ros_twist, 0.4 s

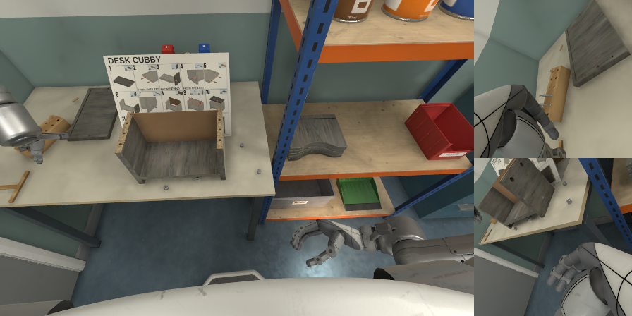R 226 -191 864, -44 85 -29, 85 29 -44, 46, tips 14 20 134, 25 82 135, 6 82 135, -12 83 131. L 558 568 925, -19 37 -91, -89 -45 1, 5, tips 16 -35 134, 17 -65 135, 7 -47 80, -11 -44 71. Base. Head -5 56. Camera 125 -6 1481, 56 -5 -83, -9 -100 0

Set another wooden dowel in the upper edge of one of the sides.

right_twist: {linear: {x: 0.000, y: 0.000, z: 0.000}, angular: {x: 0.00, y: 0.00, z: 0.00}}
right_gripper: {position: 0.046}
right_thumb: {thumb_x: 0.000, thumb_y: 0.000, thumb_z: 0.000}
right_index: {index_x: 0.000, index_y: 0.000, index_z: 0.000}
right_middle: {middle_x: 0.000, middle_y: 0.000, middle_z: 0.000}
right_ring: {ring_x: 0.000, ring_y: 0.000, ring_z: 0.000}
left_twist: {linear: {x: 0.000, y: 0.000, z: 0.000}, angular: {x: 0.00, y: 0.00, z: 0.00}}
left_gripper: {position: 0.000}
left_thumb: {thumb_x: 0.002, thumb_y: -0.008, thumb_z: -0.002}
left_index: {index_x: 0.002, index_y: 0.007, index_z: -0.004}
left_middle: {middle_x: 0.000, middle_y: 0.000, middle_z: -0.012}
left_ring: {ring_x: 0.000, ring_y: 0.000, ring_z: -0.013}
cmd_vel: {linear: {x: 0.000, y: 0.000}, angular: {z: 0.000}}
head: {pan: 0.00, tilt: 0.00}
